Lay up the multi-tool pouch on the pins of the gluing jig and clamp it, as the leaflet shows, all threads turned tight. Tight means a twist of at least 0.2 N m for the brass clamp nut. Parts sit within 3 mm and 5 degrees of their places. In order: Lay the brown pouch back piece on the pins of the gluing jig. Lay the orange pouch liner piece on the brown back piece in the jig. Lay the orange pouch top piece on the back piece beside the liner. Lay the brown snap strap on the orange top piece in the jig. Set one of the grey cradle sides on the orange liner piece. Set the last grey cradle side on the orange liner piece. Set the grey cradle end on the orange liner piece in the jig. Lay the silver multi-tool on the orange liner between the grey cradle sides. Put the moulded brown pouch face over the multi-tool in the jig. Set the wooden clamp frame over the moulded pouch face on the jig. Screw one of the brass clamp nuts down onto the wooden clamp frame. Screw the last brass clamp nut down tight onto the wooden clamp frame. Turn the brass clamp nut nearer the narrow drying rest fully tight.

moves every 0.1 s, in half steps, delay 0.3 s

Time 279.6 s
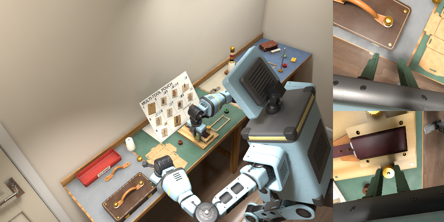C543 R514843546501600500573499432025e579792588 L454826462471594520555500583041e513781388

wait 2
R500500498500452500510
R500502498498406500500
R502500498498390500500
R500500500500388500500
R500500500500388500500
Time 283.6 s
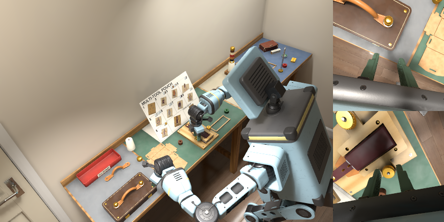C543 R514843545501600500538500408026e578782589 L454826462471594520555500583041e513781388

R500500500500612502500
R500500500500612502500
R500500500500612500500
R500502502500612500500
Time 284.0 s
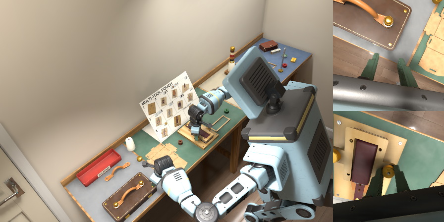C543 R514843545501600500466500406024e578783589 L454826462471594520555500583041e513781388

R502502502500610500500
R502502502500610502500
R502502502502612502500e502498502
R502502502502612500500
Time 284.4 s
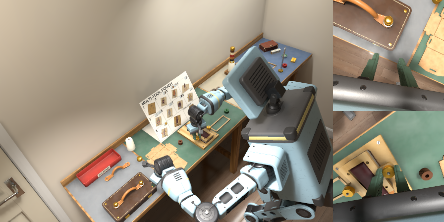C543 R514843545501600499407501462024e578784589 L454826462471594520555500583041e513781388

R502502502500612500500
R502502500500612500500
R504502501500612500500
R504502501500610500500
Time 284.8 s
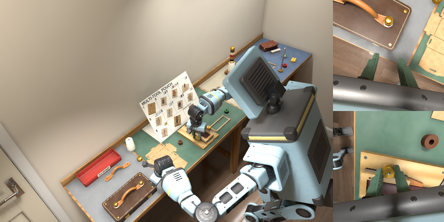C543 R514843545501600500415501553024e578785589 L454826462471594520555500583041e513781388

R504502501500610500500
R504502501500612500500
R504502501500612500500
R504502499500612498500
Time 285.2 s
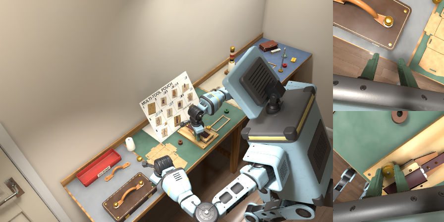C543 R514843545500600499482501598024e579786589 L454827462471594520555500583041e513781388

R504502499500610498500
R504502499500610500500
R504502499500612500500
R504502499500612500500
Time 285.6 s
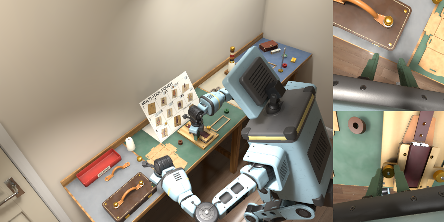C543 R514843546500600500561500579024e579788589 L454827462471594520555500583041e513781388

R502502496500610500500
R502502496500610500500
R502502496500612500500
R502502496500604500500
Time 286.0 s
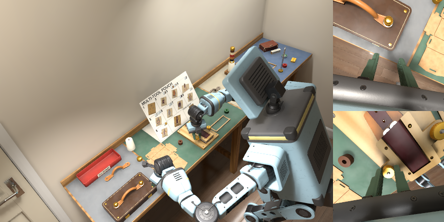C543 R514843546500600500600500507024e579790588 L454826462471594520555500583041e513781388

R502502496500564500500
R502502496500522502500
hold
hold
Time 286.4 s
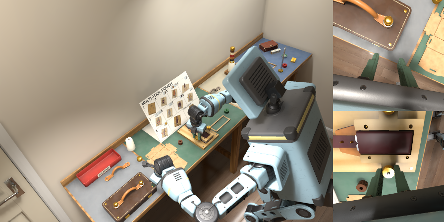C543 R514843546501600500577499436024e579793587 L454826462471594520555500583041e513781388

R500500500500500500500
hold
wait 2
R500500498500454498511
R502502498500410498500
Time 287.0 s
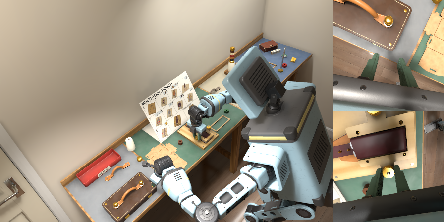C543 R514843546500600500573500432024e579793588 L454826462471594520555500583041e513781388

R500502498500392500500
R500500500498390500500
R500498500498390498500
R500500502500390498500
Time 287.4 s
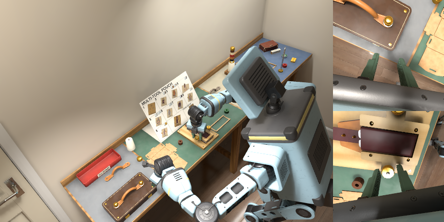C543 R514843545501600500598499479035e579791588 L454826462471594520555500583041e513781388

R500500500500388500500
R500500500500388500500
R500500500500388500500
R500500500498388500500
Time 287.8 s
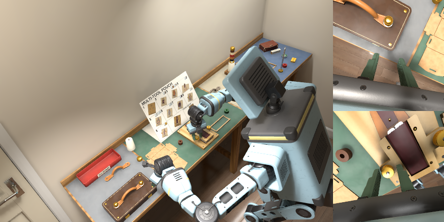C543 R514843545501600500587499549035e579789588 L454826462471594520555500583041e513781388

R500500500498390500500
R500500500500390500500
R500500500500388500500
R500498500500388498500
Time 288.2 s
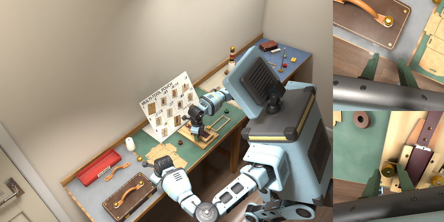C543 R514843545501600499511501599035e579787589 L454826462471594520555500583041e513781388

R500500502500390498500
R500500500500390500500
R500500500500388500500
R500500500500388500500
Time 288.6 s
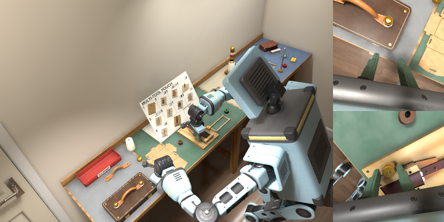C543 R514843545501600500433501575035e578785589 L454826462471594520555500583041e513781388

R500500500498388500500
R500500500500388498500
R500500502500390498500
R500500500500390500500
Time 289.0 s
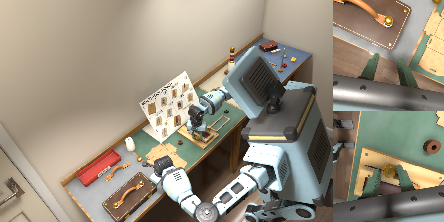C543 R514843545500600499400500500035e579784589 L454826462471594520555500583041e513781388

R500500500500388500500
R500500500500388498500
R500500500500390498500
R500500500500390500500
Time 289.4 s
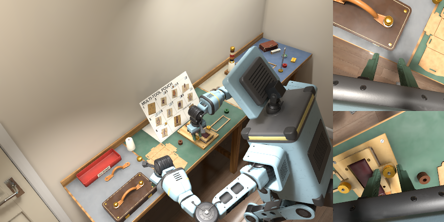C543 R514843545500600500433500426035e579783589 L454826462471594520555500583041e513781388

R500500500500388500500
R500500500500392498500
R500500500500430498500
R500498500500474500500
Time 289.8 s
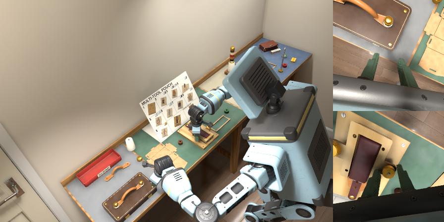C543 R514843545500600500499500400035e578782589 L454826462471594520555500583041e513781388

hold
hold
R500500500500548500465
R500502500500594500500
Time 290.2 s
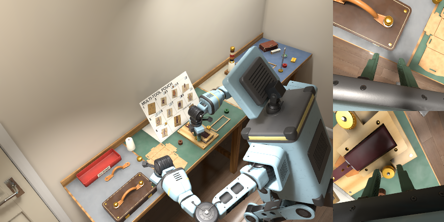C543 R514843545501600500541500409035e578782589 L454826462471594520555500583041e513781388

R500502500500610500500
R500502500500610500500
R500502500500612502500
R500502502500612502500
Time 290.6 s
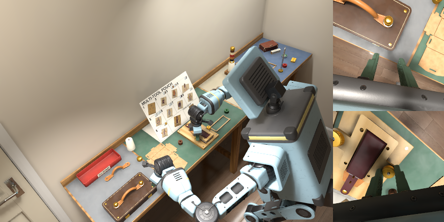C543 R514843545501600500497500400025e578782589 L454826462471594520555500583041e513781388

R500502502500612500500
R500502502500612500500
R500502502500612500500
R502502502500606500500
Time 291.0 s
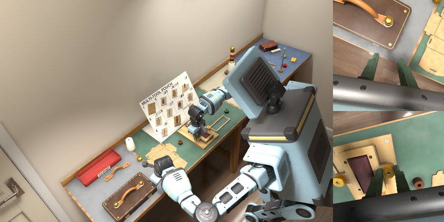C543 R514843545501600500424500435025e578783589 L454826462471594520555500583041e513781388

R502502502502582500500
R502502502502554500500
R502502502500540500500
R502502502500538500500e502496502
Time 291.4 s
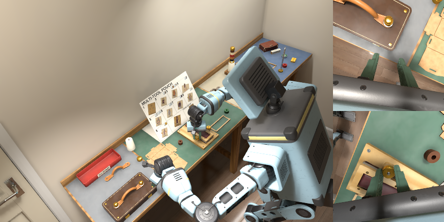C543 R514843545501600499400501508025e578785589 L454826462471594520555500583041e513781388

R504502502500538500500
R504502502502538500500
R504502502502536500500
R504502502500536500500
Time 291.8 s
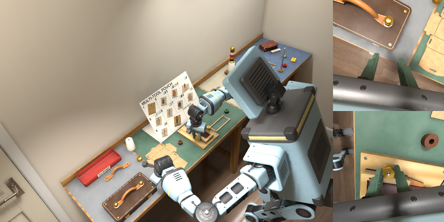C543 R514843545501600499409501542025e578784589 L454826462471594520555500583041e513780388

R504502502500538500500
R504502502500538498500
R504502502500538498500
R504502502500538498500
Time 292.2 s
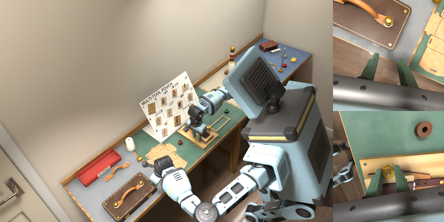C543 R514843545500600499424501565025e579785589 L454827462471594520555500583041e513780388

R504502501500538498500
R504502501500538498500
R504502501500536498500
R504502501500536498500
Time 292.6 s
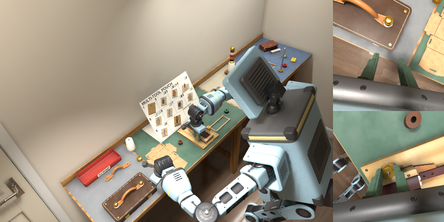C543 R514843545500600499445501584025e579785589 L454827462471594520555500583041e513780388

R504502501500538500500
R504502501500538500500
R504502501500538498500
R504502501500538498500
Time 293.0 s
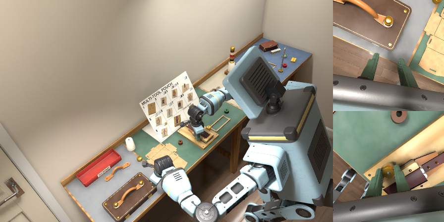C543 R514843545500600499470501596025e579786589 L454827462471594520555500583041e513780388

R504502501500536498500
R504502501500536498500
R504502499500538498500
R504502499500538500500
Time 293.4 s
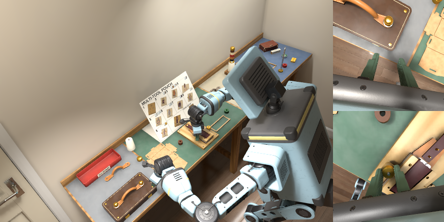C543 R514843545500600499498501600025e579786589 L454826462471594520555500583041e513780388

R504502499500538500500
R502502500500538500500
R500502500500538500500
R500502500500536500500
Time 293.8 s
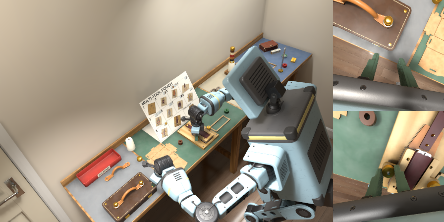C543 R514843545500600499522500598025e579787589 L454826462471594520555500583041e513780388

R500502500500536500500
R500502500500544500500
R500502500500570500500
R500500500500490500500
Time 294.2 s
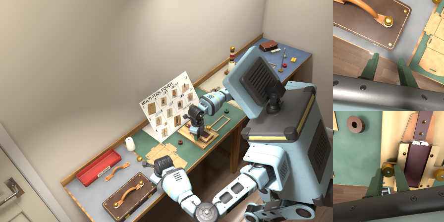C543 R514843545500600499548500588024e579788589 L454826462471594520555500583041e513780388

R500500500500454500500
hold
hold
hold
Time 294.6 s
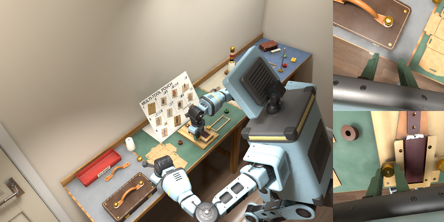C543 R514843545500600499555500584024e579788589 L454826462471594520555500583041e513780388

R500500500500540500500
R500500500500582500500
R500500500500598500500
R500500500500592500500
R500500500500558500500
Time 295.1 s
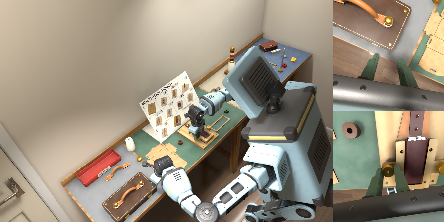C543 R514843545500600499570500572024e579789589 L454826462471594520555500583041e513780388

R502500500500522500500
hold
hold
R502500502500502500512
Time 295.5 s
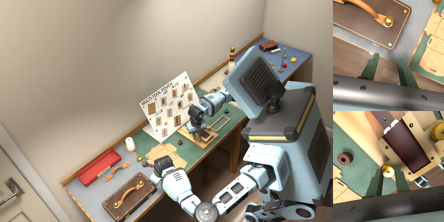C543 R514843545500600499596500528024e579790588 L454826462471594520555500583041e513780388

hold
R500500500500500500500
hold
R500498498500498500500
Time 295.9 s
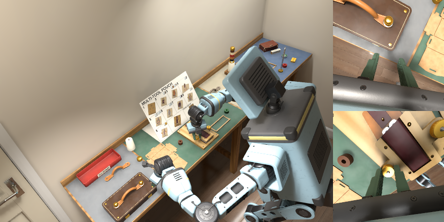C543 R514843545500600500597500526036e579790588 L454826462471594520555500583041e513780388

R500484500500494500500
R502470502500484500500
R509472509500454500500
R514482516500424500500
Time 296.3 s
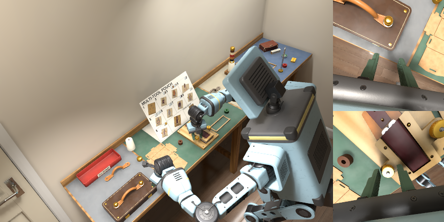C543 R514842545500600499596500527036e579789588 L454826462471594520555500583041e513780388

R516492516500408498500
R516496514500404498500
R516498514500402500500
R516498516500402500500
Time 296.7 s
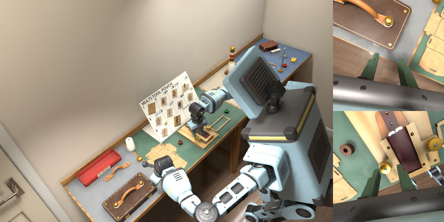C543 R516837547500600500582500557036e580787591 L454826462471594520555500583041e513780388

R516500516500402498500
R516500516500402498500
R516500516498402500500
R514500514498402500500
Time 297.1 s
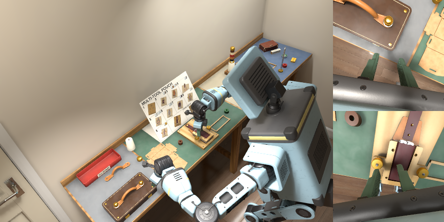C543 R519837550500600500524500597036e583785595 L454826462471594520555500583041e513780388

R514500516500404500500
R516500514500402500500
R516502516500402498500
R516502516500402498500
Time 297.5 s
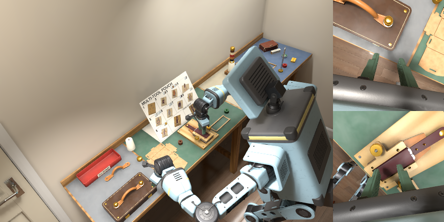C543 R523837554500600499444501583036e587784600 L454826462471594520555500583041e513780388

R516500516500402500500
R514500514500402500500
R514500516500402498500
R516500514498402498500
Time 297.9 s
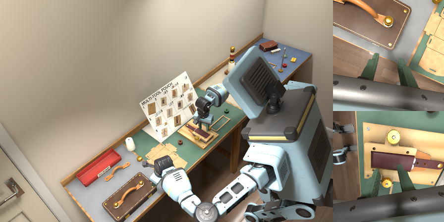C543 R526837557501600500405501533036e589783603 L454826462471594520555500583041e513780388

R516502516498404500500
R516502516500406500500
R520500519500418500500e518488516
R520500519500436498500
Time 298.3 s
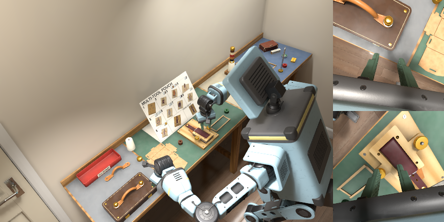C543 R529837561501600500408501460036e593782606 L454826462471594520555500583041e513780388

R512500514500464498500
R505502505500488500500
R500500500500498500500
hold
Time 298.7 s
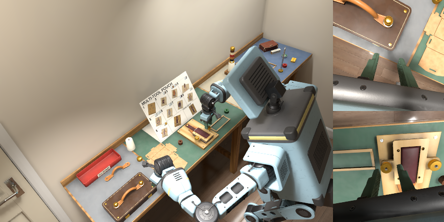C543 R534837565501600500450500413036e597780610 L454826462471594520555500583041e513780388

hold
R498510500
R498520502
R498524502
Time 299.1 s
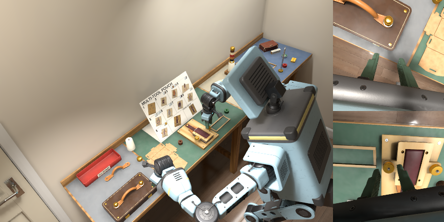C543 R534837565501600500452500412036e597780610 L454826462471594520555500583041e513780388

R498522500
R500514500
hold
hold
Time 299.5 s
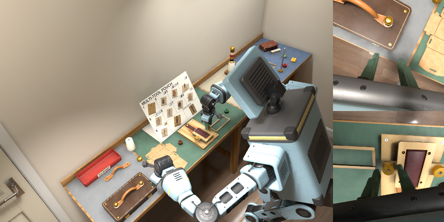C543 R533841565501600500452500412036e597783610 L454826462471594520555500583041e513780388

hold
R500500500500546500464
R500500500500592500500
R500500500502608500500
